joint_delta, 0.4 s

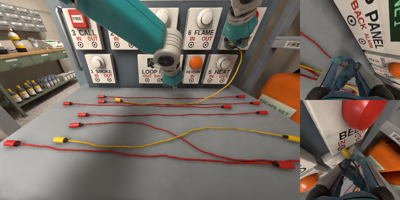R joints 113 49 -123 95 63 -72 -113, 609 -331 221, 58 -55 -60, -81 -34 -47, 0, tips 0 24 79, 9 0 125, 0 -5 96, -7 0 124. L joints 96 5 -108 63 57 -39 -67, 588 -106 65, 63 -28 -73, 78 20 60, 0, tips 0 -24 79, 8 0 124, 0 6 96, -2 0 123. Torso joints 471. Base. Head 0 32. Camera 166 0 246, 85 0 -53, 0 -100 0

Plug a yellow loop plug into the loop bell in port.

R498496501491501502495500t500499504i493500497m500494491r509500495 L499500500498501501498500t500501504i499500499m500505490r503500498 B500500500
